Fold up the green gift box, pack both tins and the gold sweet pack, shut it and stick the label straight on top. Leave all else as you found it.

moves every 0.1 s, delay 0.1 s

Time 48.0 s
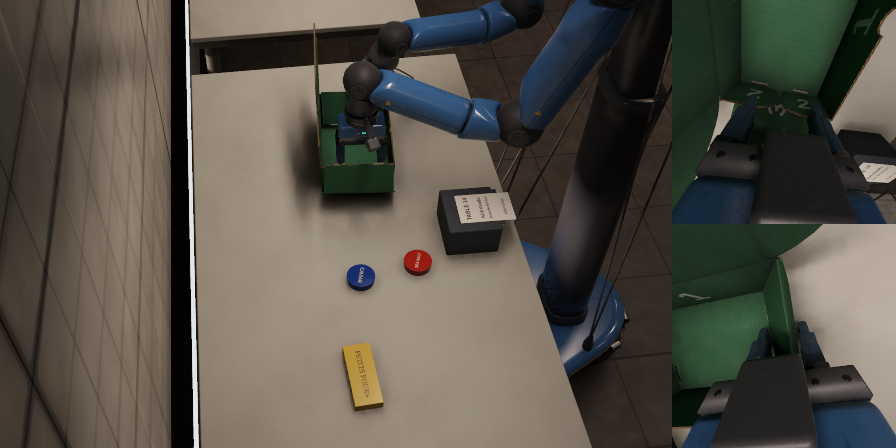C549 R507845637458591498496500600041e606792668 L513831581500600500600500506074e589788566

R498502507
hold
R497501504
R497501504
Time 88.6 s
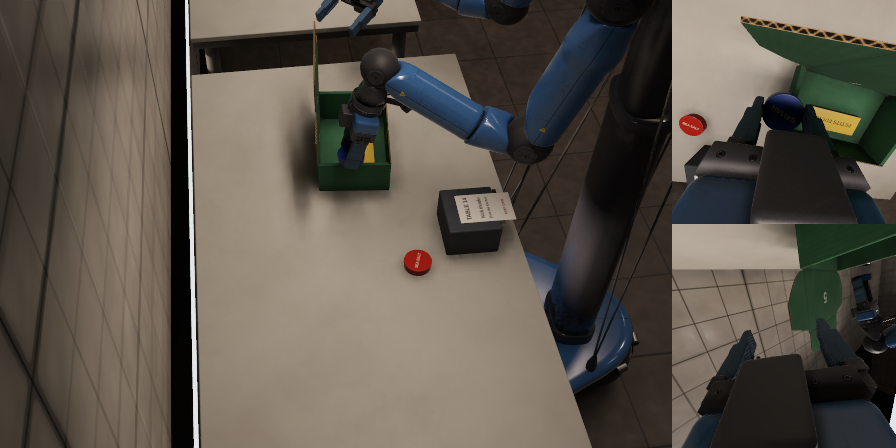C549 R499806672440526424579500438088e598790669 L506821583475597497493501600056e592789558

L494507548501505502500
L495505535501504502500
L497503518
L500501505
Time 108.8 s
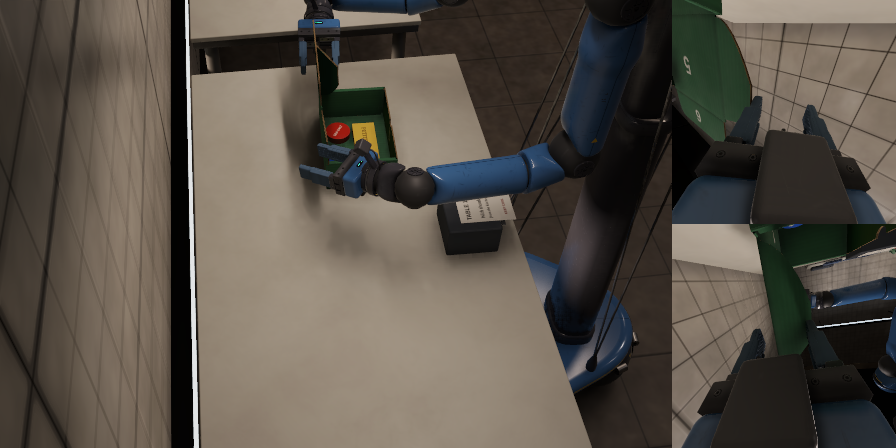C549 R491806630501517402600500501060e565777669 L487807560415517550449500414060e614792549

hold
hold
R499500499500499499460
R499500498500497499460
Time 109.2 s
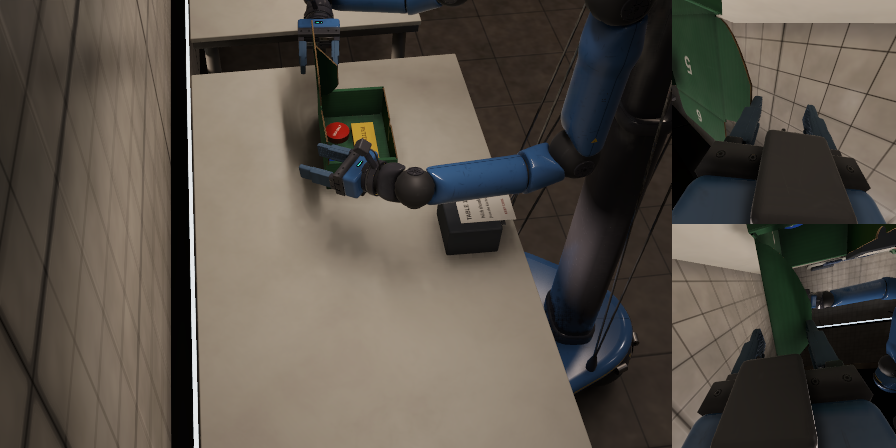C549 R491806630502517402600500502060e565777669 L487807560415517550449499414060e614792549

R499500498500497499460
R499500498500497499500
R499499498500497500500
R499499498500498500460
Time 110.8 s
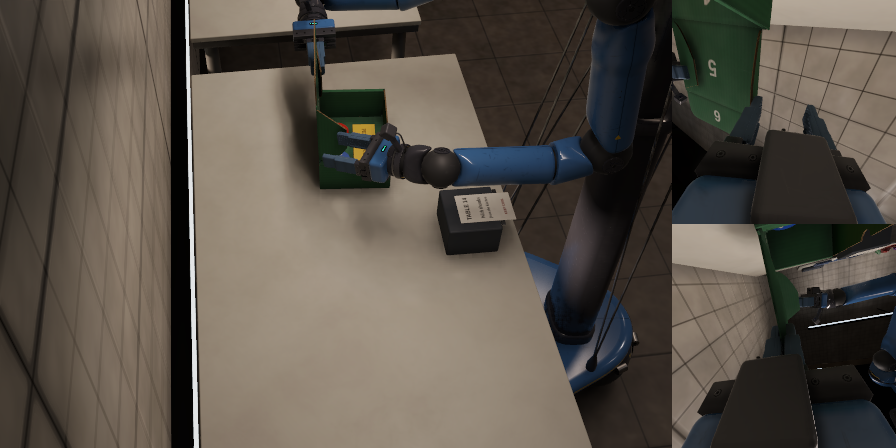C549 R490806629508517402600498508008e560773669 L497806570414517548451500413060e627791551

L494498516500529500500
R499500499 L494499514500525500500
L496499512500521500500
L497499513500521500500
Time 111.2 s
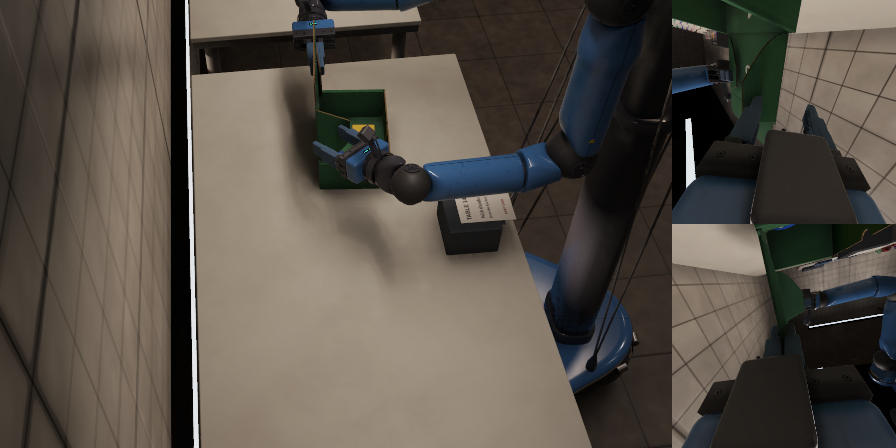C549 R490806629508517402600497508008e560773669 L495806576439517577422499438060e609792548

L496500519500527500500
L494500523500532500500
L494499521500530499500
L495499519500525499500
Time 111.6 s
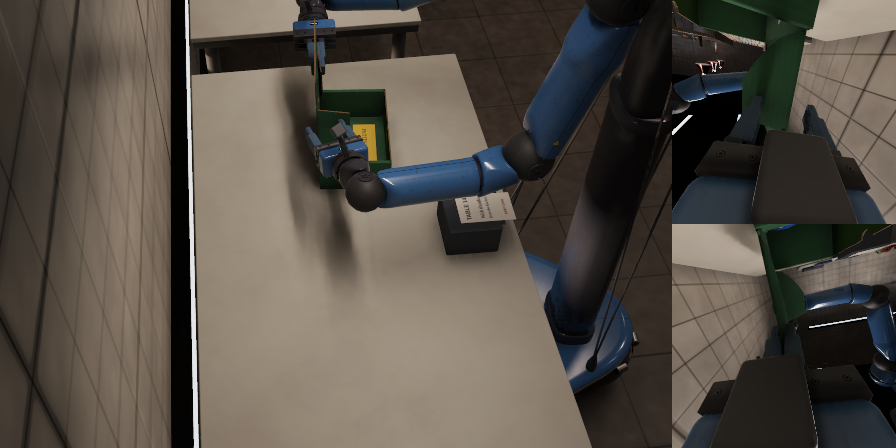C549 R490806629508517402600498508008e560773669 L493806585477517596403500477060e584787543

L496500517500519500500
L497499515500514500500
L499499509499508500500
hold
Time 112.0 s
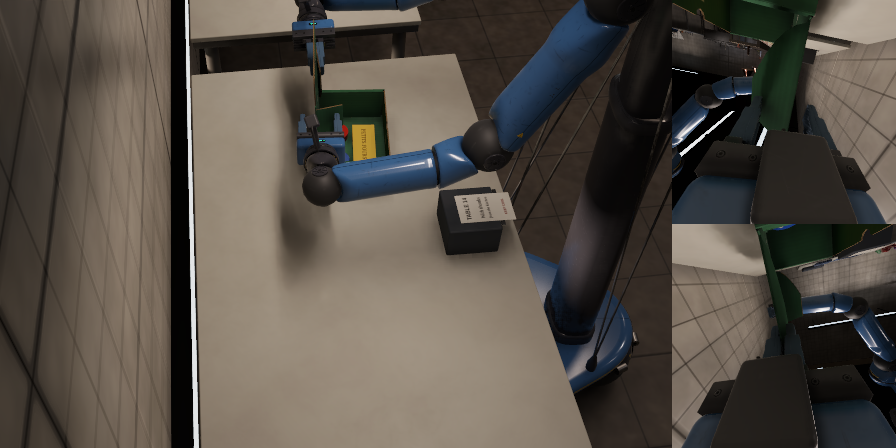C549 R490806629508517402600498508008e560773669 L491806591500517599400500500060e569780543

hold
L500500500
L500500500500499500460
L499500501500501500460
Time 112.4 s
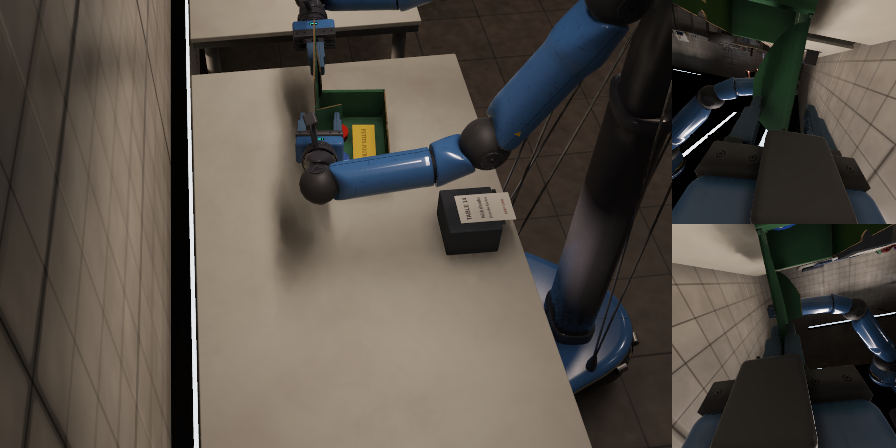C549 R490806629508517402600498508008e560773669 L491806591499517598400500499060e570780543

L499500502500502499460
L498499502500502499500
L498499502500503499500
L499500502500503500460
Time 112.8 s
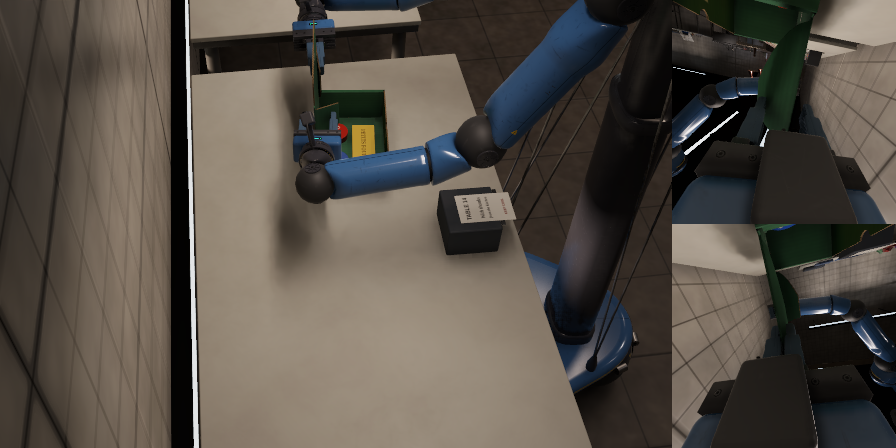C549 R490806629507517402600498507008e560773669 L491806592504517598400501504035e566778543

L499500501500502500465
hold
R500500500501500501500
R504501500501500505500 L504500501500500505500
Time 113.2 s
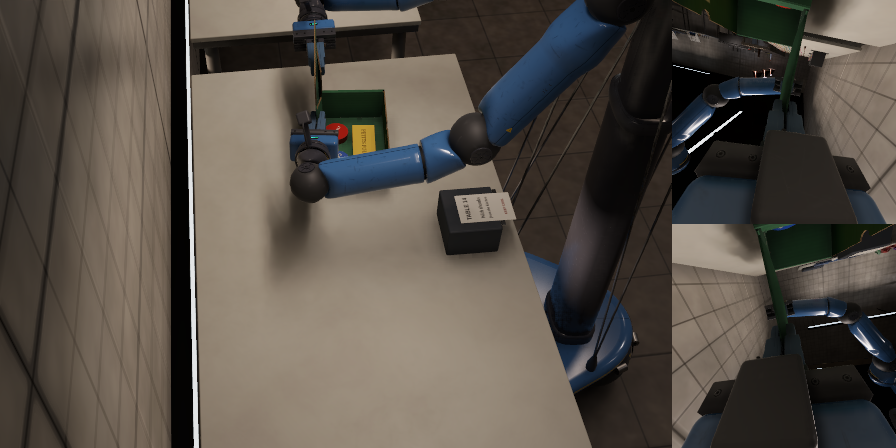C549 R490806629508517402600498508008e560773669 L490806592506517598400501506007e564777543

R508502500500500510500 L509501501500500510500
R513503500500500514500 L513502501500500514500
R515504500500500517500 L515503501500501517500
R516505500500500519500 L516505501500501519500
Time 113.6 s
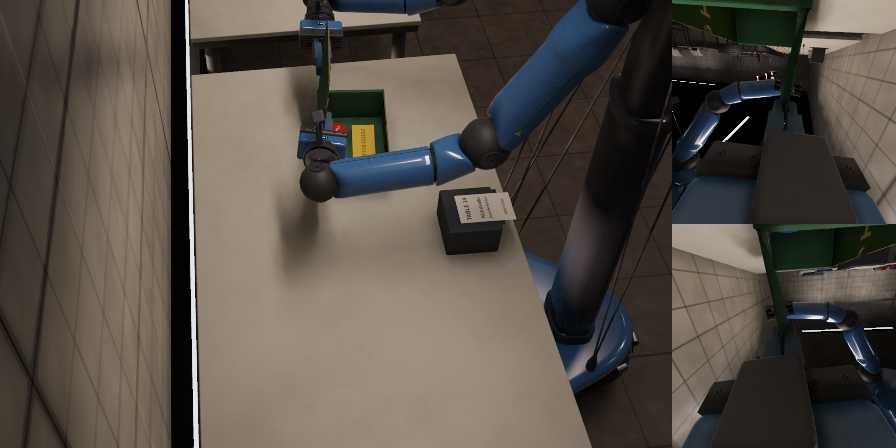C549 R495807629505518402598519508008e568779668 L495807592502518598402481506007e572781544

R516506500500500520500 L516506501500500520500
R516508500500500520500 L516508500500500521500
R515509500499500520500 L516509500500501520500
R514509500499500519500 L514510501500501519500
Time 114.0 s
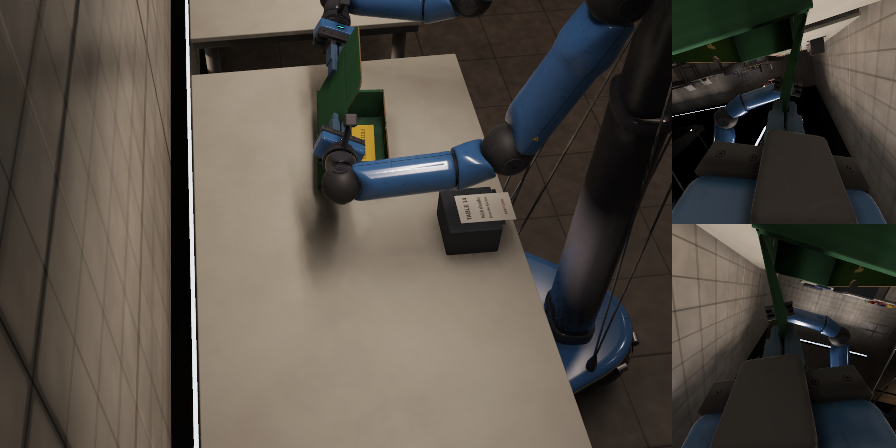C549 R502809629499519402587548508008e578784666 L502809592496519598412452506007e583786545

R512510500499500518500 L513510501500501518500
R511510500500500517500 L512510500500500517500
R509509500500500515500 L510509500500500515500
R506506500500500508500 L506506500500501509500
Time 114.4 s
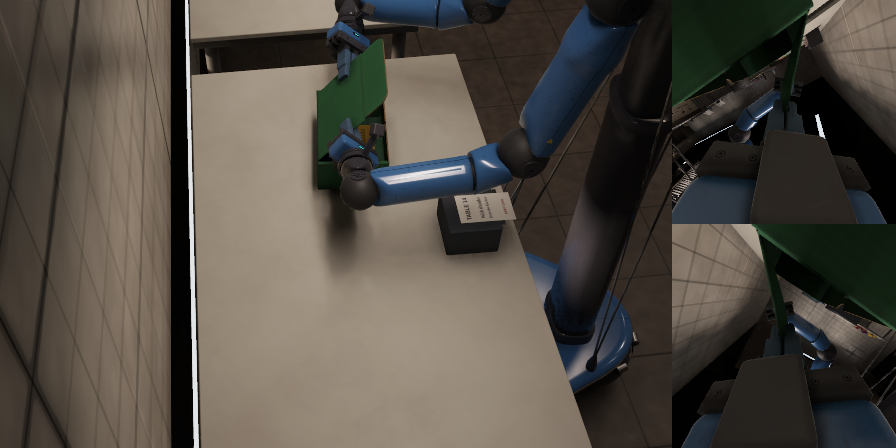C549 R507813629494518402572569508008e586787665 L507813592491517598428431506007e590789546

hold
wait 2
R500501500500500500540
R500501500500500500540
R499500500500500499540
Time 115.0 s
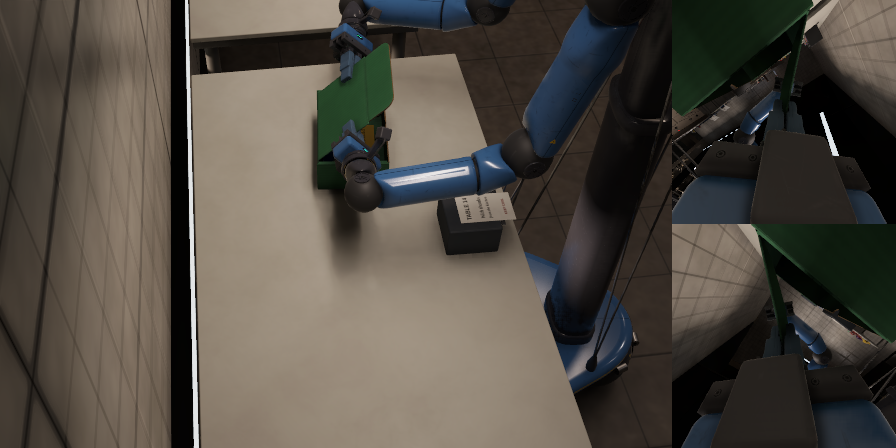C549 R507814629493517402570571508008e586787665 L508814592491517598430429506007e591789546

R499500499500500499540
hold
hold
R500499500
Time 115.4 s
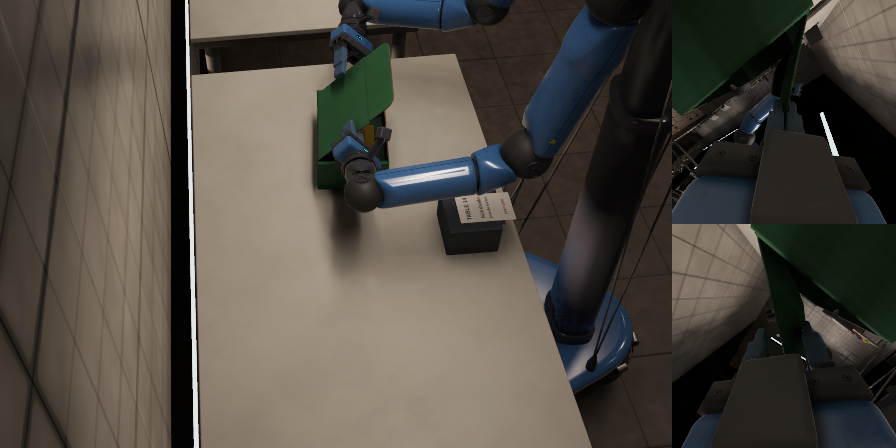C549 R507814629493518402571570508049e586787665 L508814592492517598430429506007e590789546

hold
R500499507
R500499520 L501502500500500501500
R500496530501504498500 L501502500500500502500
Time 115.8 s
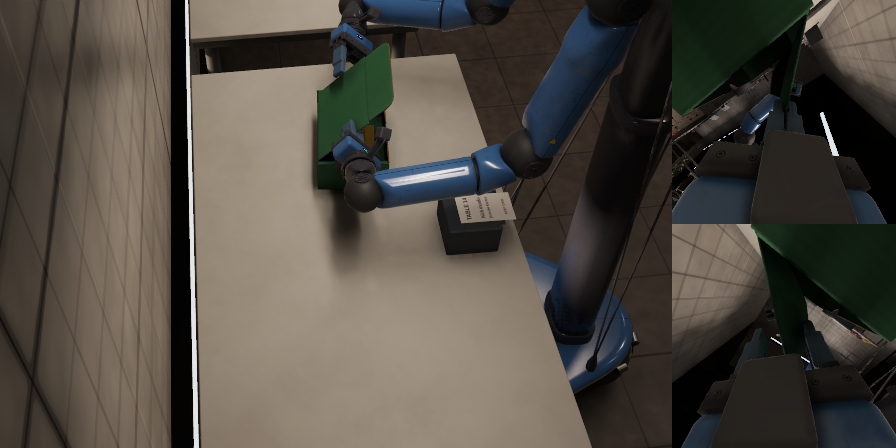C549 R507814631493518402571570508055e585787666 L508814592492517598430429506007e591789546

R499489534503511494500 L501502500500500502500
R499484527506518490500 L502503500500500503500
R500480512508523487500 L502503500500500503500
R501478501508525486500 L502503500500500502500
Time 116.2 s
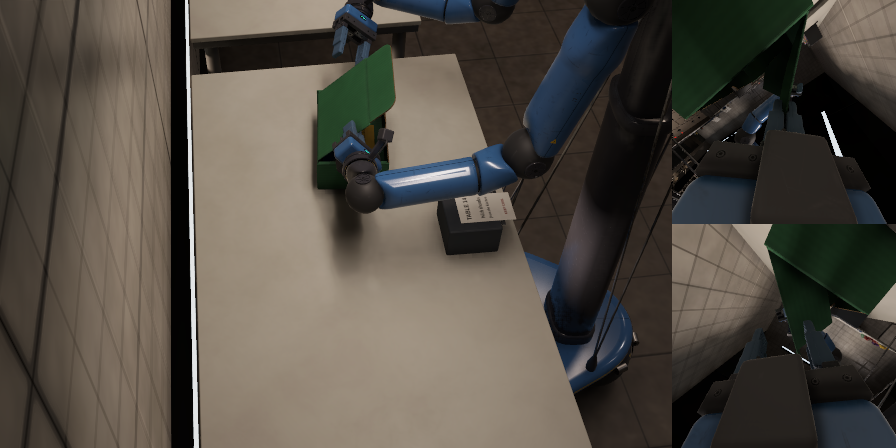C549 R507809644476526406579562497055e596790665 L508814592491517598433426506007e591789546

R501477497508526486500 L502503500500500502500
R501478495510525487500 L502503500500500503500
R503480492513524487500
R507483486517520489500 L501502500500500502500
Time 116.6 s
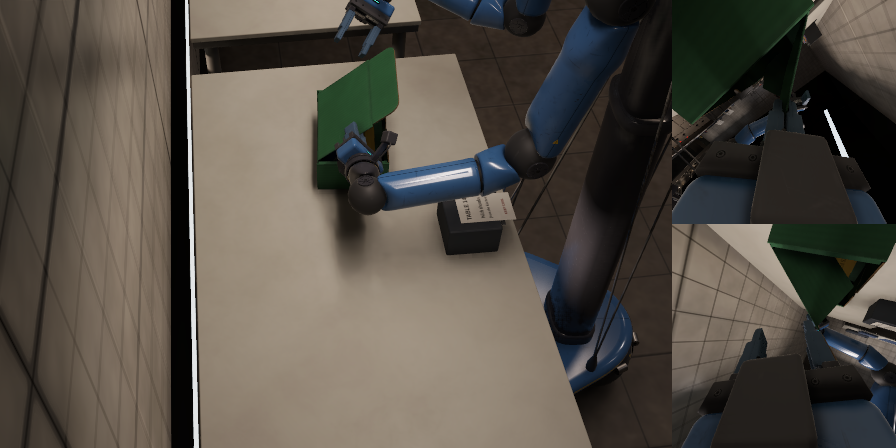C549 R508799643451547427584547473055e610792658 L509815592490516598436423506007e592789546

R512488477522514491500 L502503500500500503500
R515493471526508493500 L502503500500500503500
R516497467529502495500 L501502500500500502500
R516499466530499495500 L501502500500500502500
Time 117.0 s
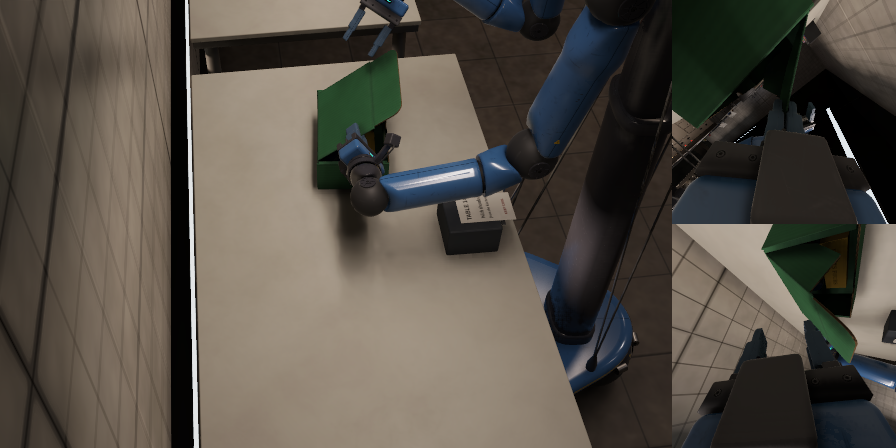C549 R513794632447574458585546474055e612792657 L510816592489516598439421506007e593789546

R516500466530498495500 L501503500500500503500
R515499469527498496500 L502503500
R513498475522498496500 L501502500500500502500
R508499484514499497500
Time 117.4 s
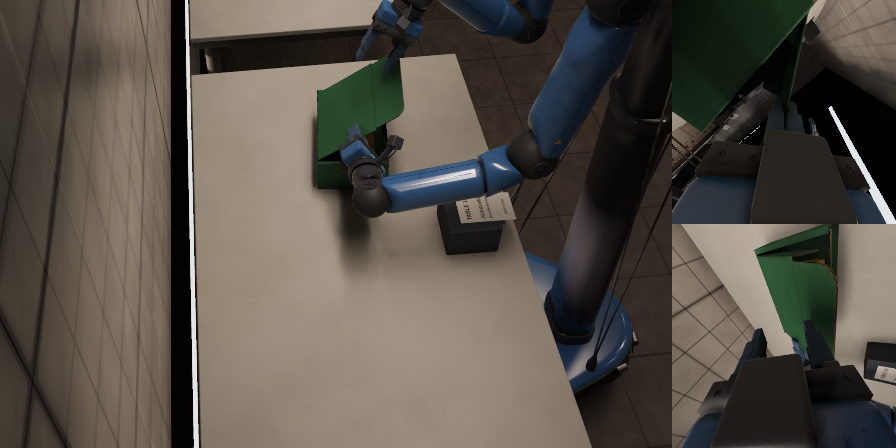C549 R520794617453588492588547496055e603791651 L510817592489516598443418506007e594790546

R503500494
hold
hold
hold
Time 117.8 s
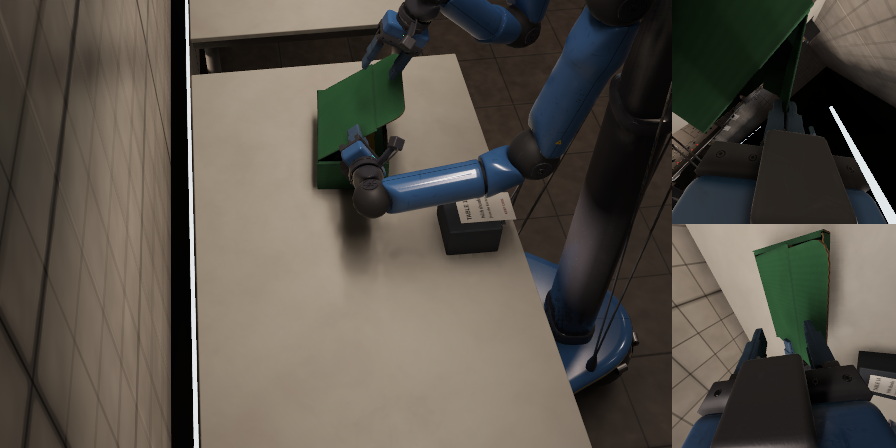C549 R522794615455589500589545500055e601791649 L510817592489515598443418506007e594790546

R504504500
R508509500
R509512500500500501500
R508513500500500503500
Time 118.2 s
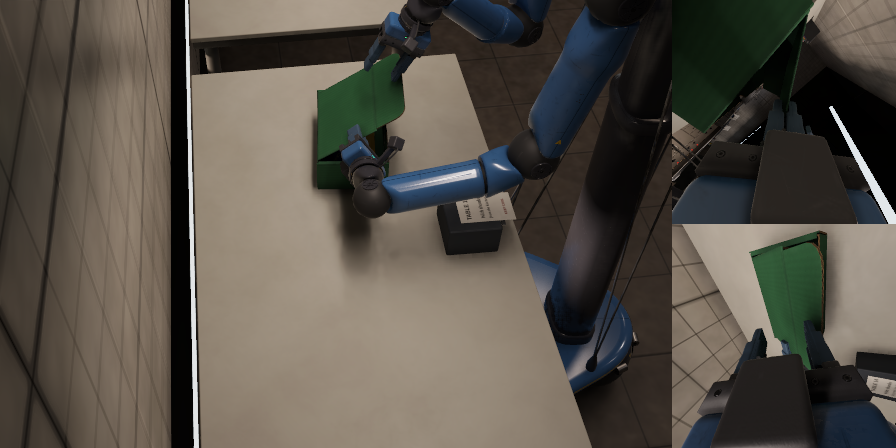C549 R524797615455589499589545500055e605791651 L510817592489515598443418506007e594790546

R506516500500499505500
R503519500500499508500
R498520500500500511500 L500499500
R494519500500500513500
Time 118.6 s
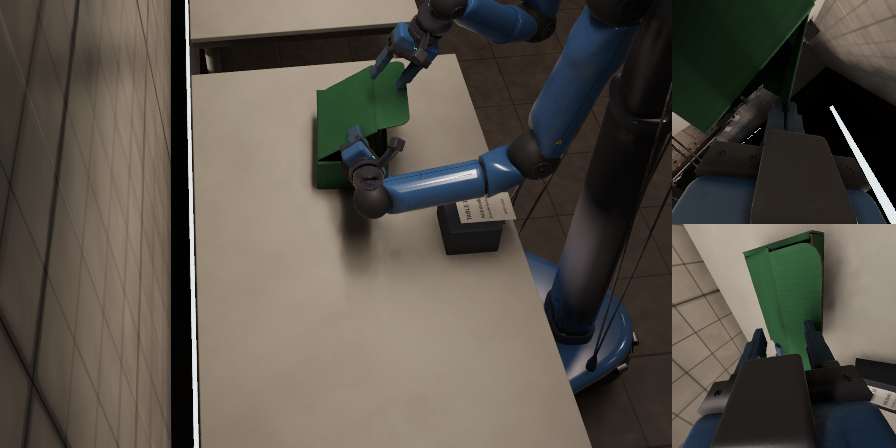C549 R526803615446584499584554501055e615792658 L510817592488516598444417506007e594790546

R492516501500500514500
R490515500500500514500
R489515500500500510500 L502500500500502500500
R488515500 L503501500500502502500
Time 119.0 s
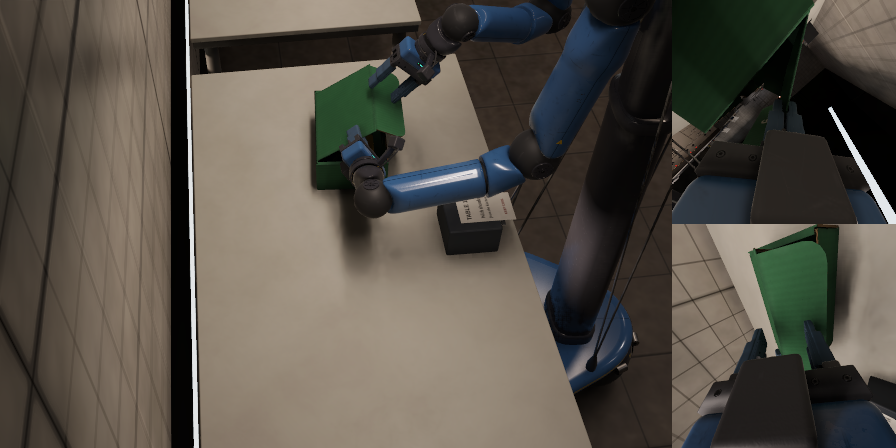C549 R523810615432573499573568501055e622791664 L510817592487516598444418506007e594790546

R484517500500500496500 L504504500500502505500
R480518499500500489500 L505506500500502507500
R485517499500500486500 L506508500500502509500
R493517500501500486500 L507509500500502511500
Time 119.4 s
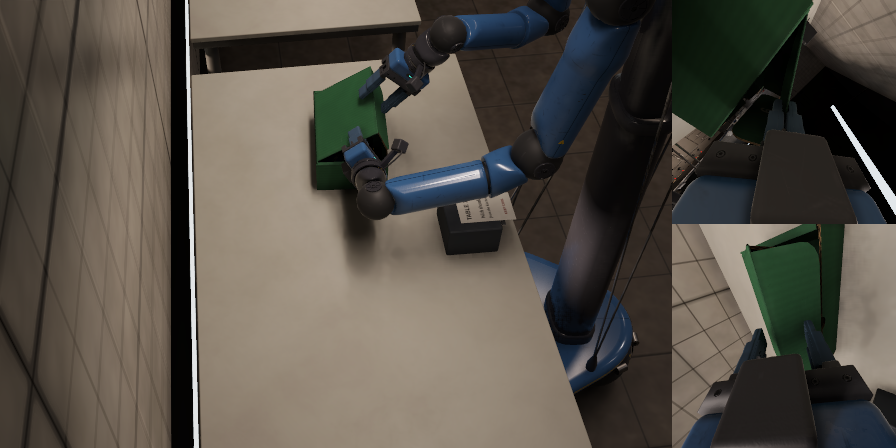C549 R518818614439580499580561501055e615792658 L511819592485515598451413506007e596790546

R498518500501501487500 L507510500500502512500
R500517500500501489500 L507510500500502512500
R500510500500500493500 L505506500500502507500
hold
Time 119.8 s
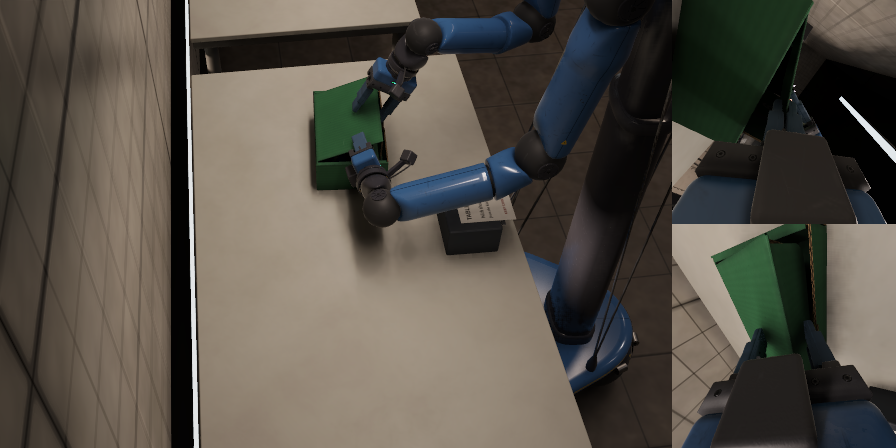C549 R517825614456590499590544501056e610792655 L513823592483512598467406506007e598790547

hold
L500500500500500500500
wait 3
R499500500500500500503 L500500500500500500523
hold
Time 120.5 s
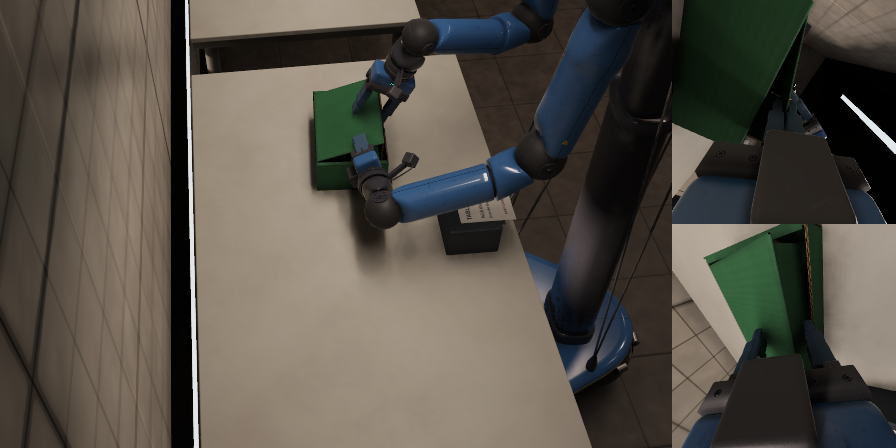C549 R517825614456590500590544502056e610792654 L513823592483512598467406506007e598790547

hold
hold
R499501500
L501500496500501500500
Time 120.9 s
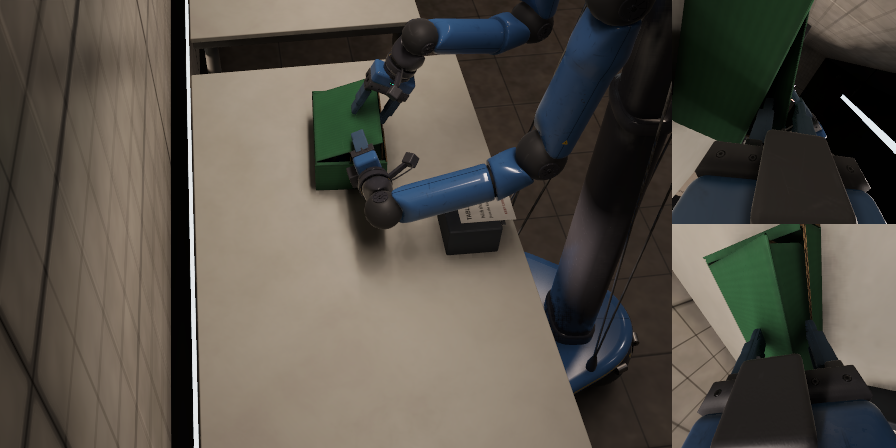C549 R517825614456590500590544502059e609792654 L513823592483512598468406506030e598790547

L503501490500502500500
L502501483
L501501477
L500500474
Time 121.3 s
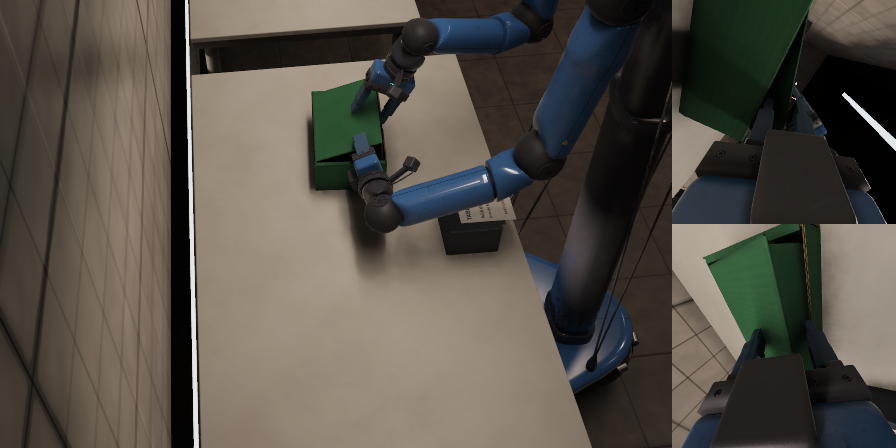C549 R517825615456590499590544502060e609792654 L514823587485512598468406506030e596790545

R500500500 L501500475
R504498500500501495500 L501500478
R509495501500501489500 L500499480
R510494501500500487500 L500499480
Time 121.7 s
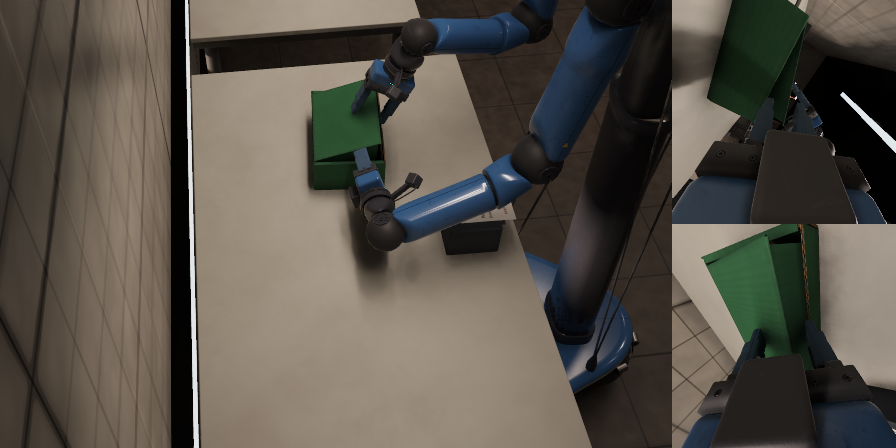C549 R518825614461592500592539501059e607792653 L514823576484512598468406506030e594789542

R510495500500500487500 L500500480
R509497500500500486500 L500500479
R508498500500500486500 L501500480499500500500
R507503500500500491500 L506499495495495500500
